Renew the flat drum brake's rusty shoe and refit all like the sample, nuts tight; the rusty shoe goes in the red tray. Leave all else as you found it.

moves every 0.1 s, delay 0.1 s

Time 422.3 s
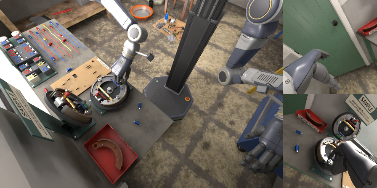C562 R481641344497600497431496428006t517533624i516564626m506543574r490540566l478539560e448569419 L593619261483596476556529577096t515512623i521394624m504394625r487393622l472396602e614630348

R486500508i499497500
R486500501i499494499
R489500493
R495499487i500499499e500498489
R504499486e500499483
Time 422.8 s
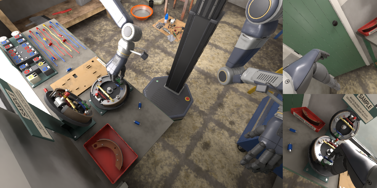C562 R475641345497600497430496428007t515531624i515562625m506543574r490540566l478539560e447567425 L593619262483596476556530577096t515512623i521394624m504394625r487393622l472396602e614630348

R510500488i500501500
R515500493t505505500
R516499499t508508500
R511499507t506508499
R506500514t502502499
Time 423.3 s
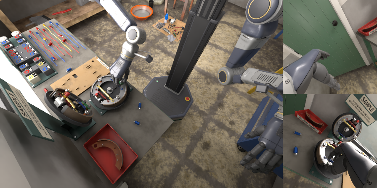C562 R480641341497600497431496428007t515531625i515563625m506543574r490540566l478539560e448569418 L593619261483596476556529578096t515512623i521394624m504394625r487393622l472396602e614630348

R498500516t499499500
R492499514e498491515
R486500508e498491513
R486500501i499495499e499493507
R490499493i500496500
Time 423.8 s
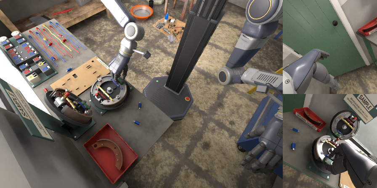C562 R477641347497600497431496428008t515531625i515564626m506543574r490540566l478539560e447567424 L593619262483596476556529578096t515512623i521394624m504394625r487393622l472396602e614630348

R495499487i500499500
R503500486
R510500488
R515500493
R516500499t509507499
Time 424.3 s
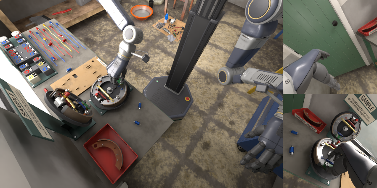C562 R477641342497600497431496428013t509525625i515562625m506543574r490540566l478539560e447567420 L593619262483596476556530577096t515512623i521394624m504394625r487393622l472396602e614630348

R511499507t506508498
R506499514t502502499e499498507
R498499516t499500500e498494513
R491500514t498498501e499493515
R486501508
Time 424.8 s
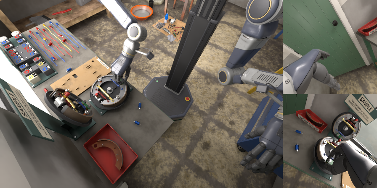C562 R480641345497600496431496428008t516532624i516567626m506543574r490540566l478539560e448568420 L593619261483596476556529578096t515512623i521394624m504394625r487393622l472396602e614630348

R486500501i500495499
R490499493
R495499488i500499500
R503500486
R510500488
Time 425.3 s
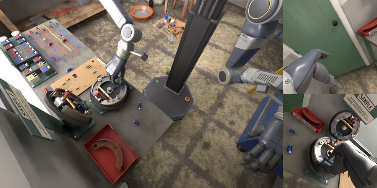C562 R474641343497600497430496428011t512527625i516562626m506543574r490540566l478539560e447566423 L593619262483596476556530577096t515512623i521394624m504394625r487393622l472396602e614630348

R515500493t505505499e501503484
R516500499t509507499e501502488
R511499507t507508499e501503498
R506499514t502502500
R498499516t499500500
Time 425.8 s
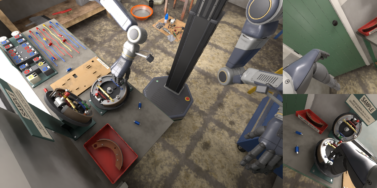C562 R481641343497600497431496428006t517532624i516562626m506543574r490540566l478539560e448568417 L593619261483596476556529578096t515512623i521394624m504394625r487393622l472396602e614630348

R492500514t498498500
R486500508
R486500501t499499500
R490500493i500497499
R495500488e500497489
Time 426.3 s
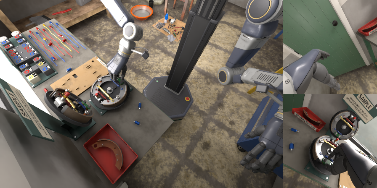C562 R475641346497600497431496428007t515531624i516563626m506543574r490540566l478539560e447566424 L593619262483596476556530577096t515512623i521394624m504394625r487393622l472396602e614630348

R503499486i499500500
R509499488
R515500493t505505500i500501500
R516500499t508508500
R512499507t506508499
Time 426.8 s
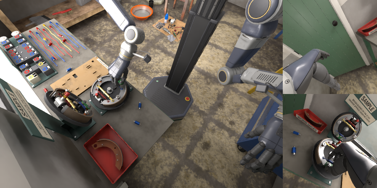C562 R479641341498600497431496428010t514528625i515563625m506543574r490540566l478539560e448567418 L593619262483596476556529577096t515512623i521394624m504394625r487393622l472396602e614630348

R506499514t502502499
R498499516t499499500e499496512
R491500513e498491514
R486501508e499492512
R486500503i499495499
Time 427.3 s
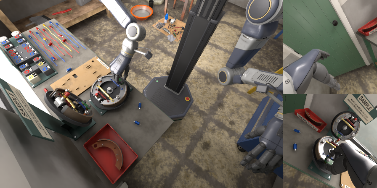C562 R478641346497600497431496428009t516531624i515566626m506543574r490540566l478539560e447567422 L593619261483596476556529578096t515512623i521394624m504394625r487393622l472396602e614630348

R491499500
Ri500499500
hold
hold
R499491503
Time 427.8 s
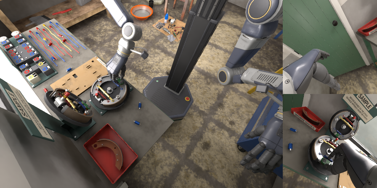C562 R475641346497600497431496428007t515531625i515563625m506543574r490540566l478539560e447565425 L593619261483596476556529577096t515512623i521394624m504394625r487393622l472396602e614630348

R496484506
R490488511
R486496515
R488503513e501494518
R493507508e501498508
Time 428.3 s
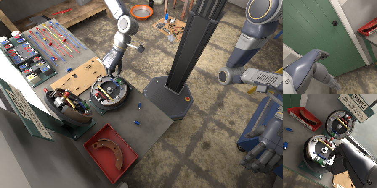C562 R470637351497600497430496428007t515531625i516563625m506543574r490540566l478539560e447561432 L593619262483596476556530577096t515512623i521394624m504394625r487393622l472396602e614630348

R497508503
R500507501
R501504501
hold
hold
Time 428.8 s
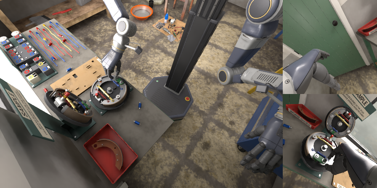C562 R469640352497600497431496428007t515531625i516563625m506543574r490540566l478539560e447562434 L593619262483596476556529577096t515512623i521394624m504394625r487393622l472396602e614630348

hold
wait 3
R499500494
R499500488
R504499486
R510499488
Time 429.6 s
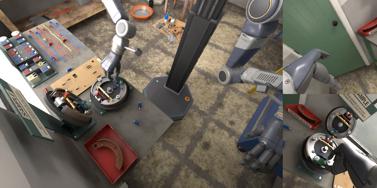C562 R469641349497600497430496428010t512528625i516563625m506543574r490540566l478539560e447562432 L593619262483596476556530577096t515512623i521394624m504394625r487393622l472396602e614630348

R514499493t505505499
R515499499t507508499e500504490
R511499507t505508499e500500498
R506500514t501502500
R498500516t499499500
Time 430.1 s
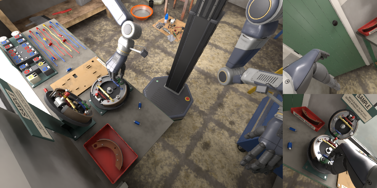C562 R475640349497600497431496428005t517533624i516563625m506543574r490540566l478539560e447564427 L593619261483596476556529578096t515512623i521394624m504394625r487393622l472396602e614630348

R492500514
R486500508
R486500502i500495499
R489499493i500496499
R495499487i500499500
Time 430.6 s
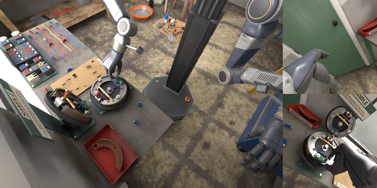C562 R469641352497600497431496428007t515531624i516563626m506543574r490540566l478539560e447562434 L593619262483596476556530577096t515512623i521394624m504394625r487393622l472396602e614630348

R504500486e499501481
R510500488
R515499493t506504500
R516499499t508507500
R512500507t506508499
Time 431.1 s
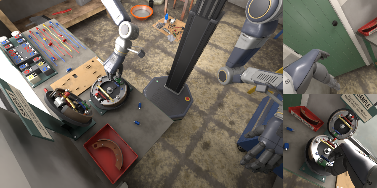C562 R473640347497600497431496428010t514528625i516563626m506543574r490540566l478539560e447563427 L593619262483596476556529577096t515512623i521394624m504394625r487393622l472396602e614630348

R506500514t501502500
R498499516t499500500
R491499513e500491516
R486500508
R486500502t499499500
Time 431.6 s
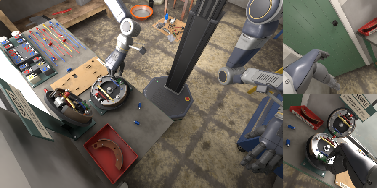C562 R472641352497600497431496428008t516532625i516566626m506543574r490540566l478539560e447563431 L593619261483596476556529578096t515512623i521394624m504394625r487393622l472396602e614630348

R490500493i500496499
R495500487i500499500
R504500486
R510499488
R514499493t506505500e499504486
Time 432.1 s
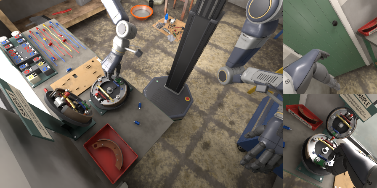C562 R469641348497600497431496428012t509526625i516562626m506543574r490540566l478539560e447562430 L593619262483596476556530577096t515512623i521394624m504394625r487393622l472396602e614630348

R515499499t508508499e500503489
R512499507t506508498 L501500500
R507500514t501502499
R498500516t499499500
R491499514
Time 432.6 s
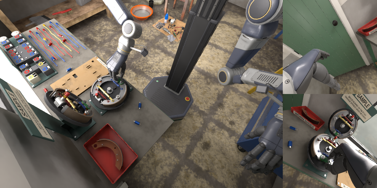C562 R475641350497600497431496428006t517533624i516563626m506543574r490540566l478539560e447564428 L593619261483596476556529577096t515512623i521394624m504394625r487393622l472396602e614630348

R485500508i499498499
R486500502e500492506
R490500493i499497498e499494495
R495500487i500499500
R503499486
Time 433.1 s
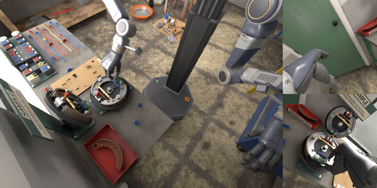C562 R469641351497600497431496428007t515531624i515562625m506543574r490540566l478539560e447561432 L593619262483596476556530577096t515512623i521394624m504394625r487393622l472396602e614630348

R510499488i500501501
R515499493
R516499499t508508500
R512500507t506508499
R507500514t501502500e500497506
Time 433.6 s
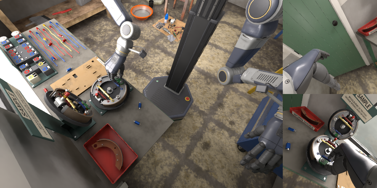C562 R474641347497600497431496428007t516531625i515563626m506543574r490540566l478539560e447564426 L593619261483596476556529578096t515512623i521394624m504394625r487393622l472396602e614630348

R498499516t499499500e501495512
R491499513t498498500e501493515
R486501508i499497499
R486500502
R490499493i500496499
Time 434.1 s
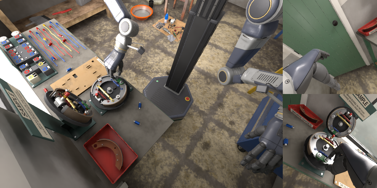C562 R471641353497600497431496428008t515531624i515564626m506543574r490540566l478539560e447561432 L593619261483596476556530577096t515512623i521394624m504394625r487393622l472396602e614630348

R495499487i500499500
R503500486
R510500488i500501500
R515499493t505505500
R516499499t508508499e500505490
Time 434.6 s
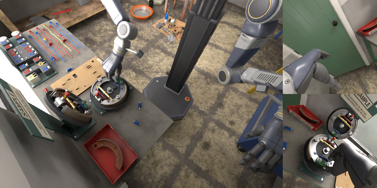C562 R471641347498600497431496428013t510525625i515562626m506543574r490540566l478539560e447562428 L593619262483596476556530577096t515512623i521394624m504394625r487393622l472396602e614630348

R511500507t505508499e500500498
R506500514t501502499
R498499516t499499500
R492500514
R486500508
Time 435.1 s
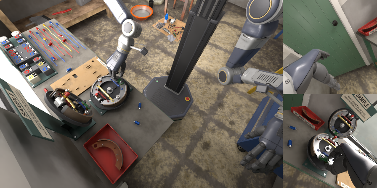C562 R474641351497600496431496428008t516532624i516567626m506543574r490540566l478539560e447563429 L593619261483596476556529578096t515512623i521394624m504394625r487393622l472396602e614630348

R486500501t499499500i500494499
R490499493
R495499487i500499500
R503500486e499501482
R510500488
